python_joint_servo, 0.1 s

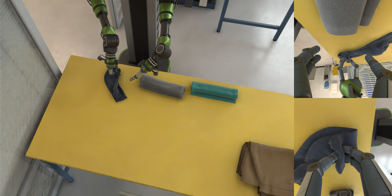R joints -33 -7 90 -23 -53 -138, 409 -45 836, -7 0 -100, -100 0 7, 3, tips 0 -13 146, 12 6 148, -12 7 148. L joints 8 -14 93 59 -53 144, 412 108 875, -3 -62 -79, 97 -21 13, 105, tips 0 62 146, 12 -60 147, -12 -60 146. Torso joints 779. Base. Camera 1323 444 2328, -45 -14 -88, -24 97 -3
right.servo_j([-0.571, -0.128, 1.572, -0.404, -0.932, -2.416])
right.gripper.move(0.003)
right.move_thumb(0.000, -0.013, 0.146)
right.move_index(0.012, 0.006, 0.148)
right.move_middle(-0.012, 0.007, 0.148)
left.servo_j([0.146, -0.249, 1.615, 1.037, -0.924, 2.517])
left.gripper.move(0.105)
left.move_thumb(0.000, 0.062, 0.146)
left.move_index(0.012, -0.060, 0.147)
left.move_middle(-0.012, -0.060, 0.146)
torso.move(0.779)
base.move(0.000, 0.000, 0.000)

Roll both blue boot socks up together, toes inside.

right.servo_j([-0.582, -0.142, 1.578, -0.444, -0.905, -2.381])
right.gripper.move(0.000)
right.move_thumb(0.000, -0.003, 0.142)
right.move_index(0.012, -0.001, 0.145)
right.move_middle(-0.012, 0.000, 0.145)
left.gripper.move(0.106)
left.move_index(0.012, -0.061, 0.146)
left.move_middle(-0.012, -0.061, 0.146)
